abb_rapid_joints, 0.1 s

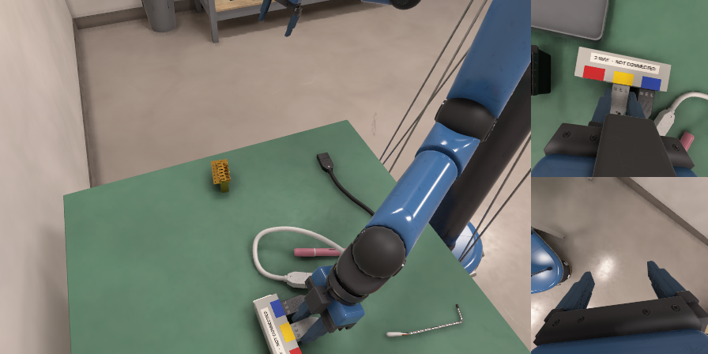R joints 24 7 97 15 -89 92, 521 -351 103, 34 13 -93, 86 -43 25, 94. L joints 57 9 81 15 -66 -34, 397 603 33, 42 21 -89, 44 -90 0, 29. Torso joints 760. Base. Camera 442 867 741, 6 -65 -75, -100 -9 -1
T_ROB_R: MoveAbsJ [24.4,7.3,96.9,15.0,-88.9,92.0], vmax, fine, tool0;
T_ROB_R: g_MoveTo 94.0;
T_ROB_L: MoveAbsJ [56.8,8.5,81.1,15.0,-66.1,-34.2], vmax, fine, tool0;
T_ROB_L: g_MoveTo 28.8;
Set_torso [760.0];
Set_base [0.0,0.0,0.0];

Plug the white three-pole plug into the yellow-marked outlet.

T_ROB_R: MoveAbsJ [24.4,7.3,97.0,15.0,-88.9,92.0], vmax, fine, tool0;
T_ROB_L: MoveAbsJ [56.9,8.5,81.2,15.0,-66.1,-34.3], vmax, fine, tool0;
T_ROB_L: g_MoveTo 0.1;
Set_base [-0.3,-0.2,0.1];
